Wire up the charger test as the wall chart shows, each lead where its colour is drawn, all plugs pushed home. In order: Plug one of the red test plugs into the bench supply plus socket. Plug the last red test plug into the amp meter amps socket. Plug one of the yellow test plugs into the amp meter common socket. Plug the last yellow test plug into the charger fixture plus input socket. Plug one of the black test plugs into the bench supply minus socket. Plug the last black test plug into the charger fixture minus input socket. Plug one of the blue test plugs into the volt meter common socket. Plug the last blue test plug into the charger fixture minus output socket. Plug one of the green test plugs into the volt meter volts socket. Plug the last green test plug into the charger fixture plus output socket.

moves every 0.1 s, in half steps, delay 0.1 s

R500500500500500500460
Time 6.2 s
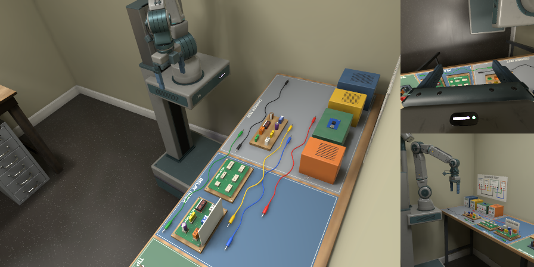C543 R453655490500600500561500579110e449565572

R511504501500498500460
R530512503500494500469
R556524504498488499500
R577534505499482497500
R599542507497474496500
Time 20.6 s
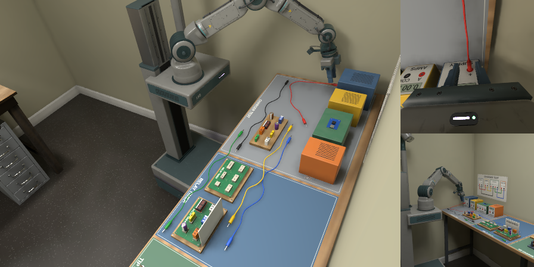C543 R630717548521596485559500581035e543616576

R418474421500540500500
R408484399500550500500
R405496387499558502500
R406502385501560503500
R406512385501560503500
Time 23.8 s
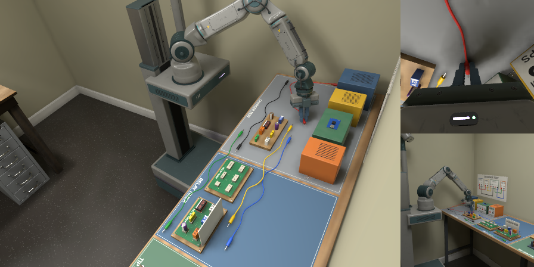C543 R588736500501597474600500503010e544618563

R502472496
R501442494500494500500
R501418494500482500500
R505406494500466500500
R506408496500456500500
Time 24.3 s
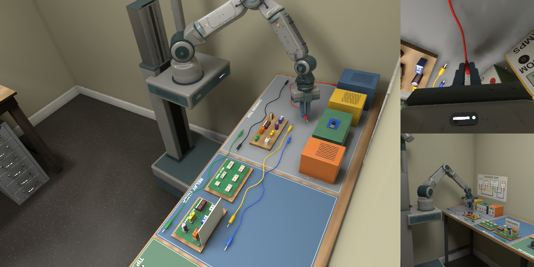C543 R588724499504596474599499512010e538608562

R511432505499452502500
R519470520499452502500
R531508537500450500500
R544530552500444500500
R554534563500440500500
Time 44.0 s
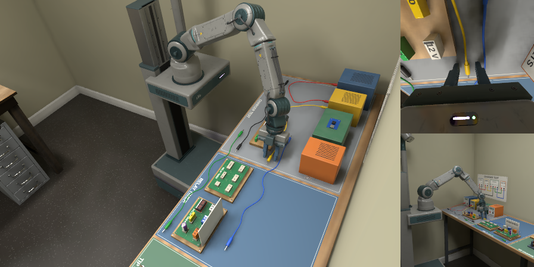C543 R541736449486597478584500446034e531617522

hold
R500500500500500500466
hold
hold
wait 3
R505490503
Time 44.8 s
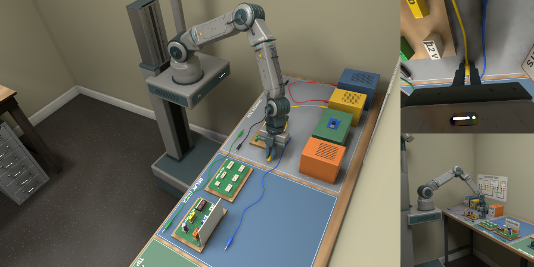C543 R541736449486597478584500446011e531617522

R514474507
R527450513
R537426520
R550406526
R561390531
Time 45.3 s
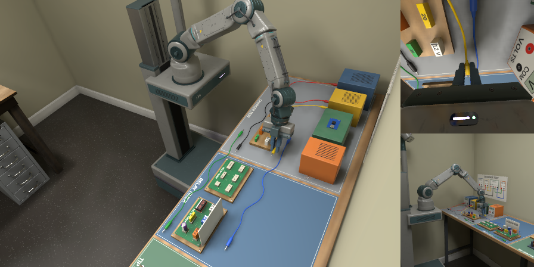C543 R548722453486597478584500446011e531610529

R570384540
R574386548
R577392556
R582402565
R586410571500494500500
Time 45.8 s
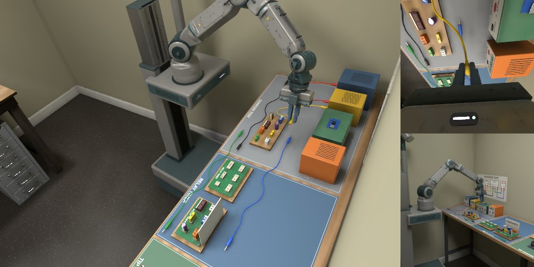C543 R568694465486597478584500446011e530600544

R587420579500482500500
R585426582500470500500
R585432587500460500500
R583436592500454500500
R577440603500448500500
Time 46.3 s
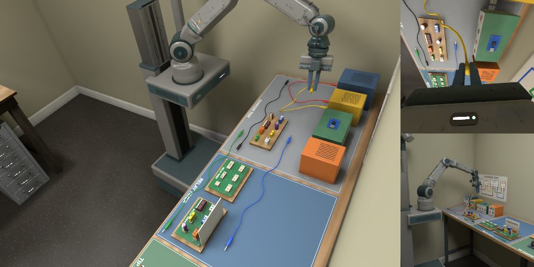C543 R590676486492596475595500470011e528596555

R566446613500444500500
R550454623500442500500
R531472617500446500500
R513492599501454498500
R499524568502460501500
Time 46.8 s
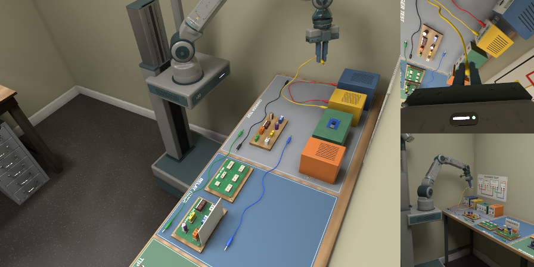C543 R601667514505596474599499516011e521588566

R492554536502462501500
R489588504502458501500
R489612473501450498500
R487628452501444498500
R487630439500444500500
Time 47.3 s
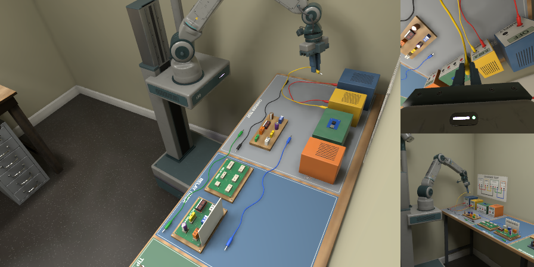C543 R599689514514597478584499554011e521588561

R489628435500446500500
R488626432498450499500
R488616437499460497500
R490598447501472498500
R492572461500482500500
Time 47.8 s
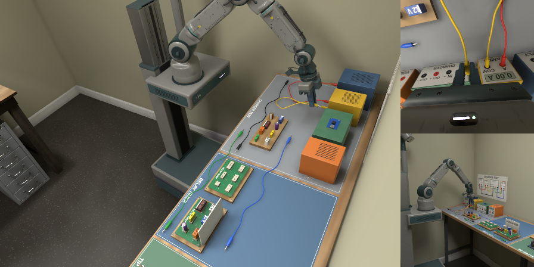C543 R595719499522597485558499581011e528600539

R493552472
R497530483
hold
R499502497
hold
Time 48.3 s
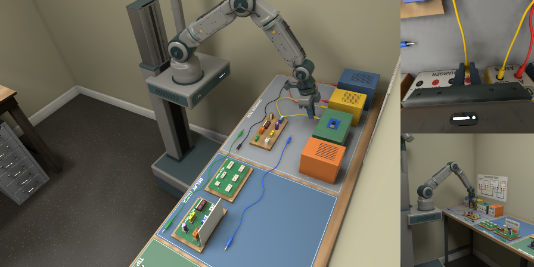C543 R595727495522597486555500584011e530605534

hold
hold
R502498496
R505498494
R508498493
R509498495
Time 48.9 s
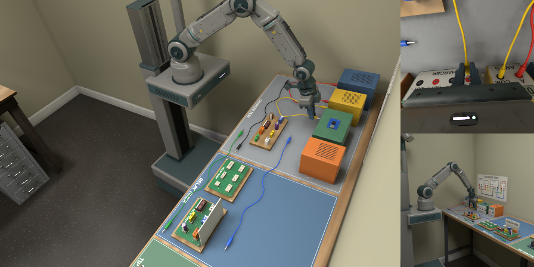C543 R595727494522597486555500584011e530606534

R509498495
R510500494
R511500492
R511500492
R511500492
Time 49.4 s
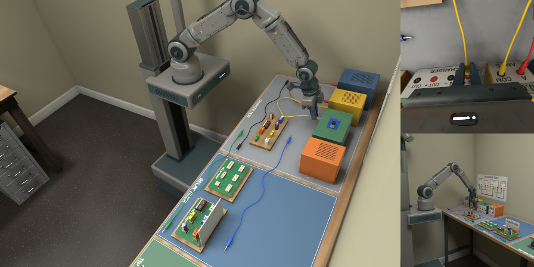C543 R598726493522597486555500584011e531607533

R513500491
R511500492
R511500492
R514500489
R517500488
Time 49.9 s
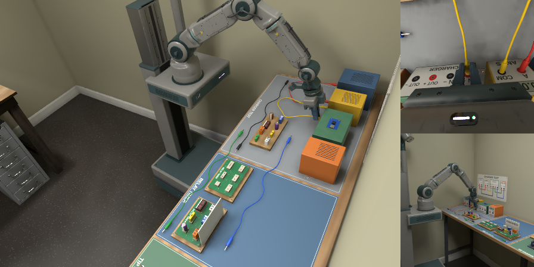C543 R599726492521597487555500584011e532609532

R517500488
R517500488
R519500487
R523500484
R503502499500500500500
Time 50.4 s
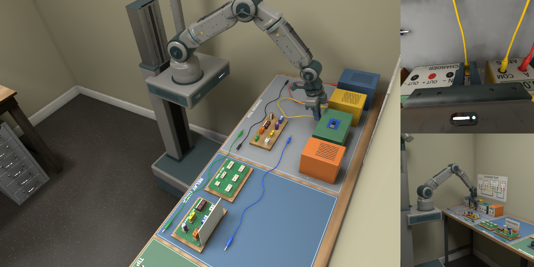C543 R600726491520597487555500584011e532610532

R504502497497500496500
hold
hold
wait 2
R501500498499502497500
R498500499
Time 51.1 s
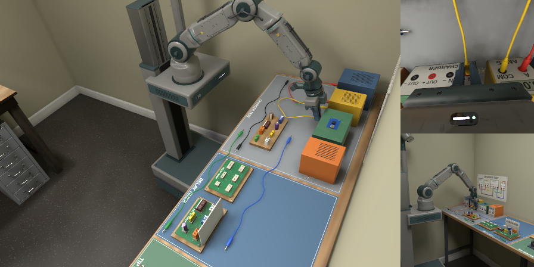C543 R600726491521597486555500584011e532609532

R496500500499500497500
hold
hold
R500500500500500500500
hold
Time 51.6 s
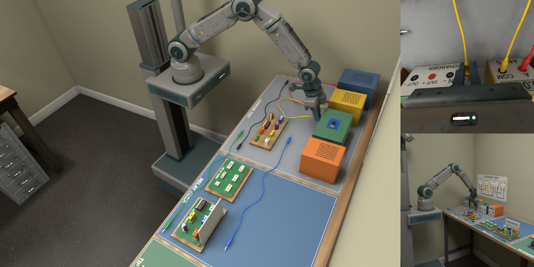C543 R600727491522596486555499584011e531609532

hold
hold
R498500499500500500516
hold
hold
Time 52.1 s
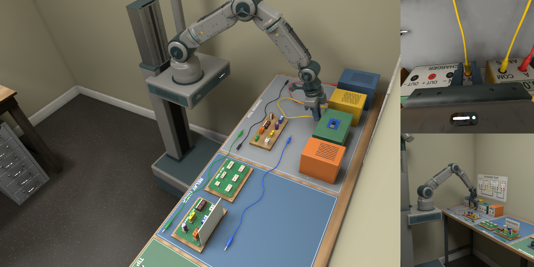C543 R599727491522597486555499584027e531609532

hold
R501498503
R493484506
R484466510
R477454520500496500500
R474450532500486500500
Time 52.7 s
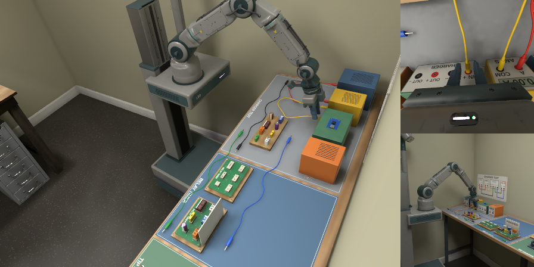C543 R597721493523596486554499584027e528604534

R474456561500472500500
R473464594500458500500
R476476617499446502500
R479486623499440502500
R483494620499438502500
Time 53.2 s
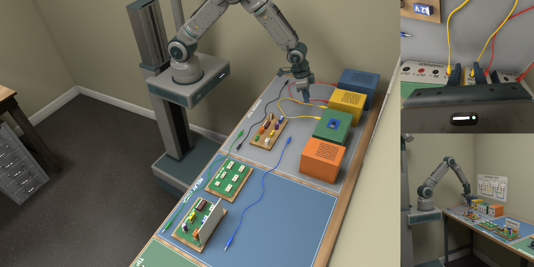C543 R591713516526596495519500598027e519592539

R485498617500436500500
R485502612502436501500
R484504610502438501500
R485506610500438500500
R486506615500438500500
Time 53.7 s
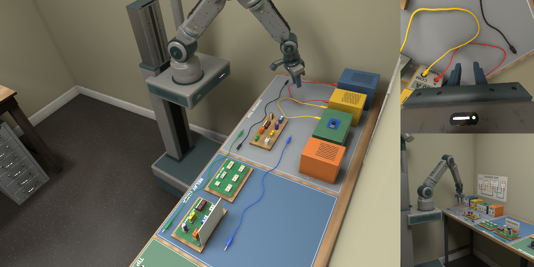C543 R588713545525597509465500594027e516589540

R484512618500436500500
R483520620500438500500
R485532612500444500500
R485542597502452501500
R490552564502466501500
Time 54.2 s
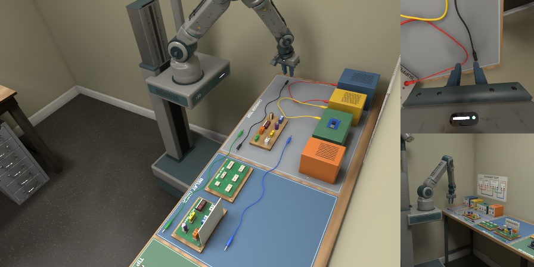C543 R584720573517597520424500565027e523593543

R494556531500478500500
R498552508500488500500
R500544500
R501528498
hold
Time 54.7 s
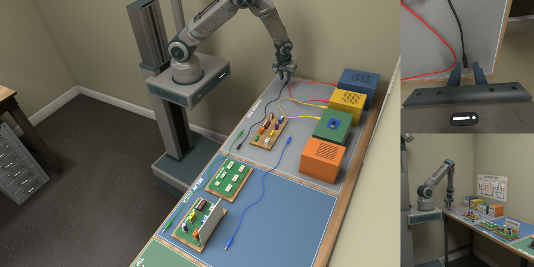C543 R583731577514597522417500556027e530601544

hold
hold
hold
R500506500
R500514500
R500520500499502502500
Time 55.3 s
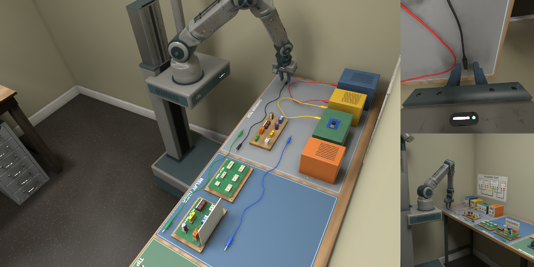C543 R583732577515597522417500556027e531602544

R500520500
R499516502500502500500
R499510502
R500506500
R500502500
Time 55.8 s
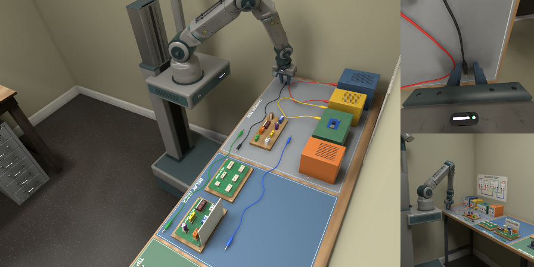C543 R583736578515597521418500557027e533604545

hold
hold
R500500500500500500474
hold
hold
hold
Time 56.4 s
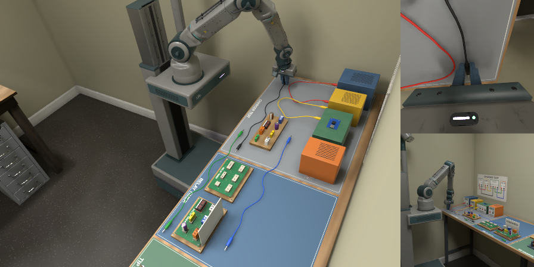C543 R584736578515597521418500557011e533604545

R498488499
R496470500500502500500
R493440501500508500500
R492414503500520500500
R490390502500534500500
R488372503500548500500
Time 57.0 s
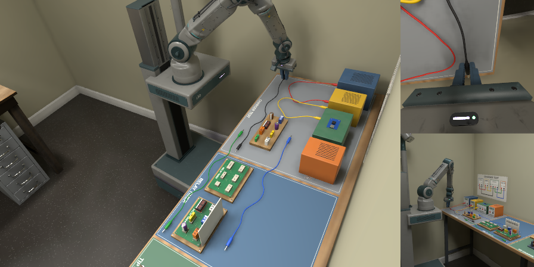C543 R582723578517597520424500565011e523592548

R486362502500558500500
R487364500500562500500
R487370500499562502500
R487374498501562503500
R492376498500564500500
